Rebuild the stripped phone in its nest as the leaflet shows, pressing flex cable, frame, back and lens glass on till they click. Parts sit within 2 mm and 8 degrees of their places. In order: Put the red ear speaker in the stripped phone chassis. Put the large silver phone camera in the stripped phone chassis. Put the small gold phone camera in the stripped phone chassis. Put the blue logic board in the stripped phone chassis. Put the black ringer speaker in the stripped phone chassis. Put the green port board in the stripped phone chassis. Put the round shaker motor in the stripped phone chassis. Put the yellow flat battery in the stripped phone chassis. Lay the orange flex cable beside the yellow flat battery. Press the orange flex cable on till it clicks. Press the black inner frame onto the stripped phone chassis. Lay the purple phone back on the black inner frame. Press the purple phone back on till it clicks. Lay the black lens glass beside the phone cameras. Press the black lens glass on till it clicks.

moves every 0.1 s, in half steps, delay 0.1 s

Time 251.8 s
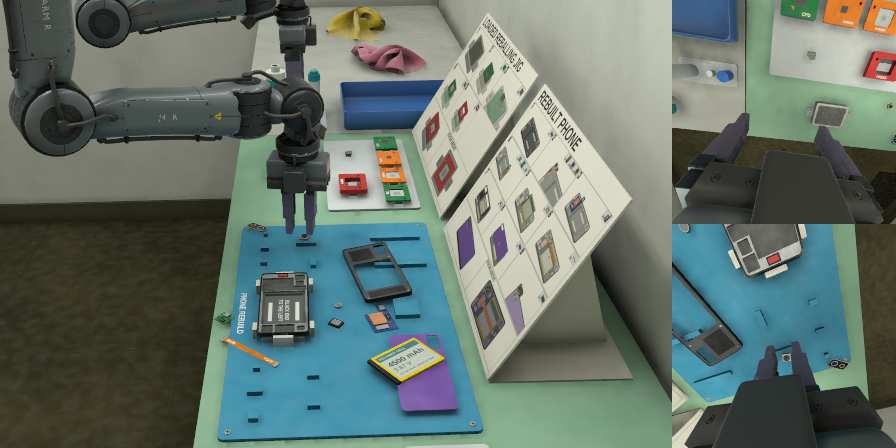C528 R481664562500600499401500516023e402596518 L475639668502600498500498400094e388595641

R503516525500510500500
R501516508
R502510501502502501500
hold
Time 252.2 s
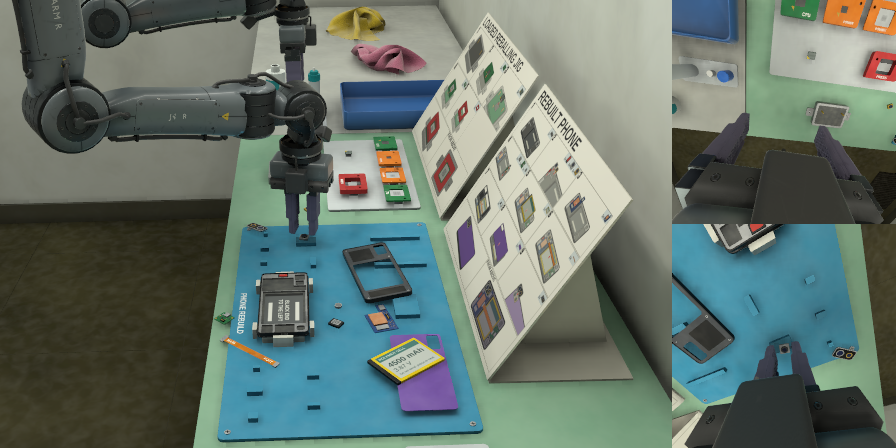C528 R481667565500600500402500521023e404596521 L475639668502600498500498400094e388595640

hold
hold
R498506499
R498512499
R500512500e502500494
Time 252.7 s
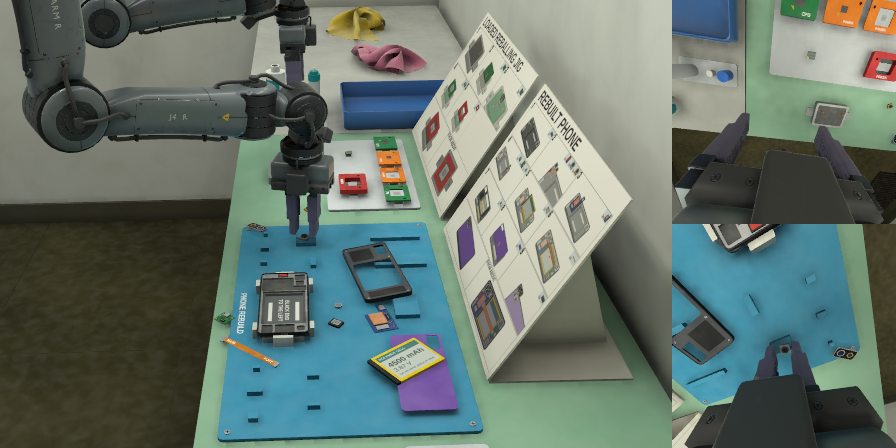C528 R481668565500600500402500521023e404596522 L475639668502600498500498400094e388595640

R502510501e503500492
R501508498e501500498
Re499500502
R499502502
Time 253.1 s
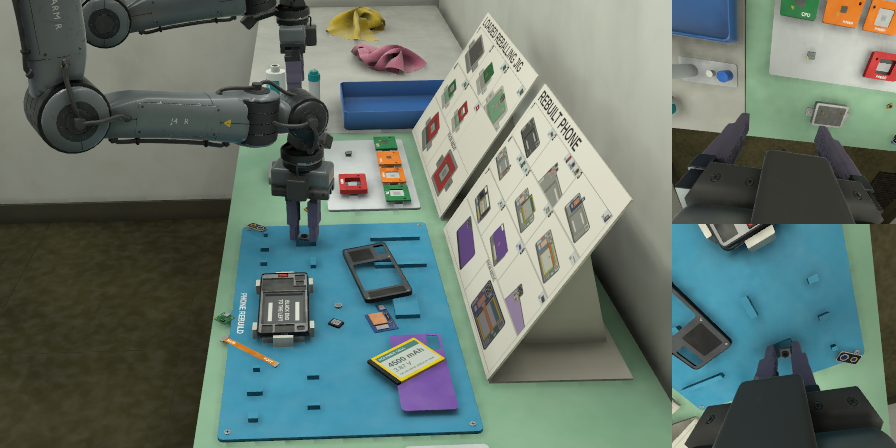C528 R481670565500600500402500521023e405596521 L475639668502600498500498400094e388595640

hold
hold
R500500500500500500497
R500500500500500500496
hold
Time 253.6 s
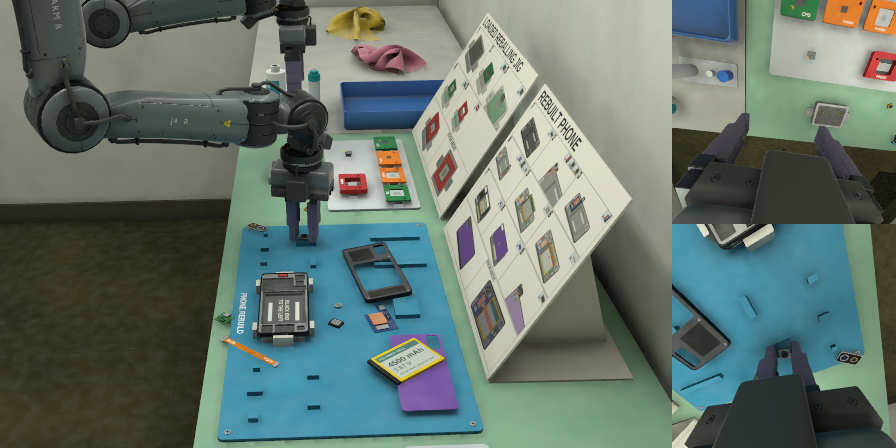C528 R481670566500600500402500521019e405596521 L475639668502600498500498400094e388595640

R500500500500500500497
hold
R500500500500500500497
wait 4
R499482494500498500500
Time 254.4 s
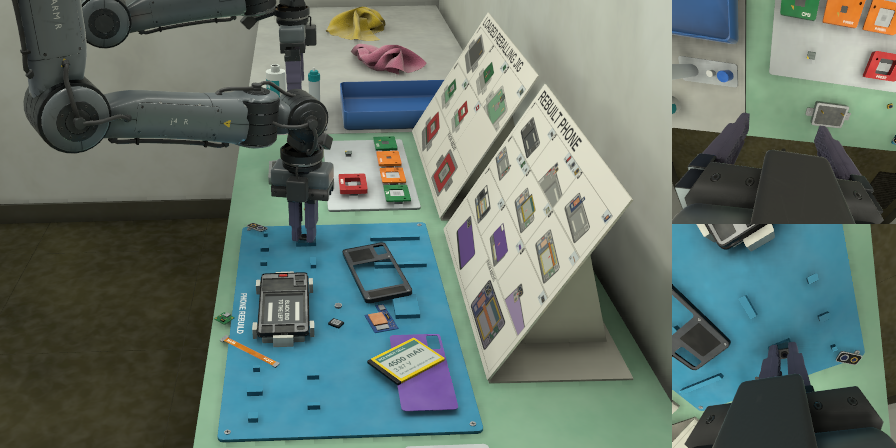C528 R481670566500600500402500521014e405596521 L475639668502600498500498400094e388595640

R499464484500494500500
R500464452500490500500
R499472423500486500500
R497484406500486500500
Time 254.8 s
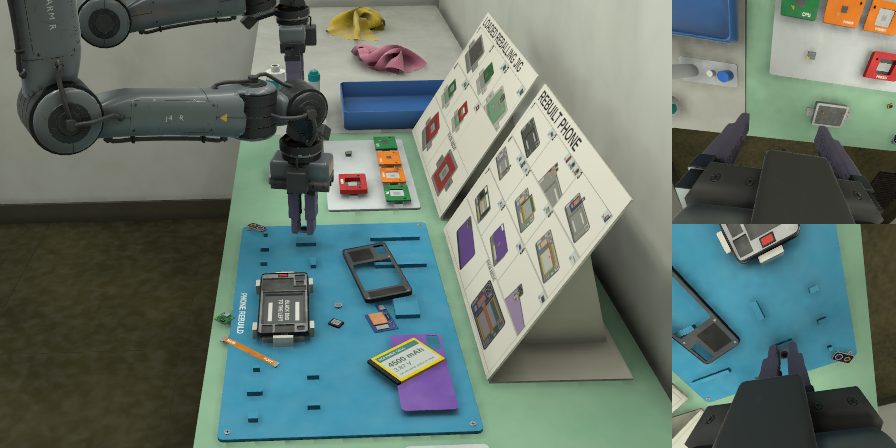C528 R481664560500600500401500516015e402596518 L475639668502600498500498400094e388595640

R498494402500486500500
R499500410500486500500
R499504423500486500500
R498512440500486500500
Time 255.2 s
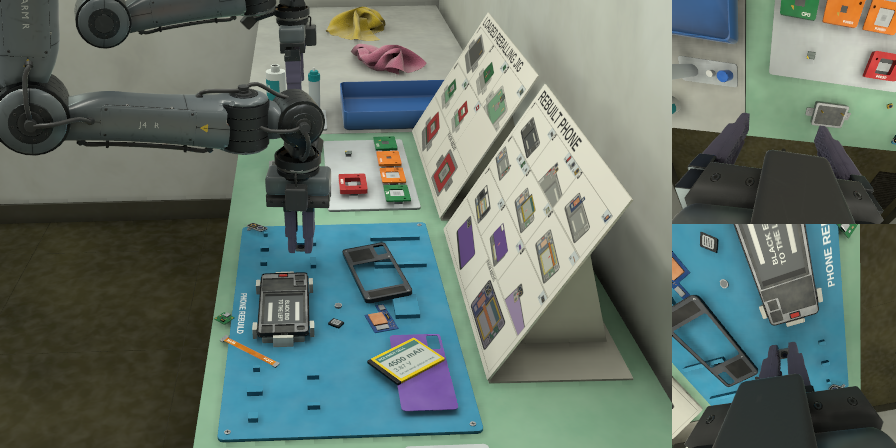C528 R481662538500600501400500504014e392595518 L475639668502600498500498400094e388595640

R499518459498488499500
R500520480497492500500
R501516493
R503510500
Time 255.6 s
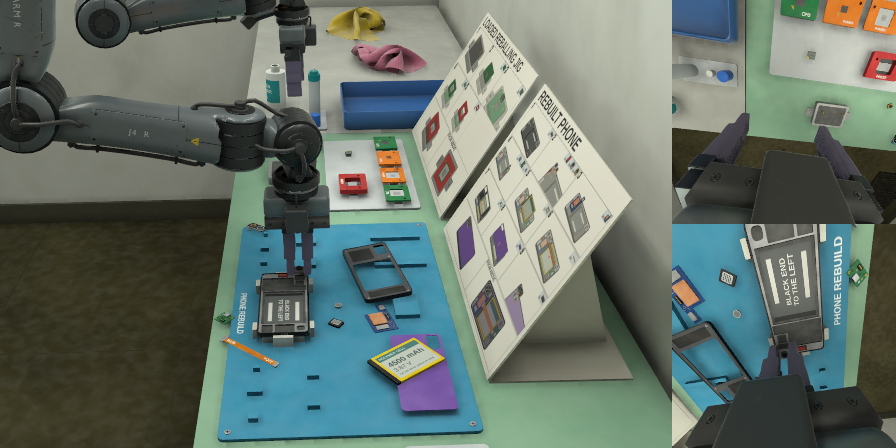C528 R480666530500600500400500496014e392595518 L475639668502600498500498400094e388595640

R500504500
hold
hold
hold
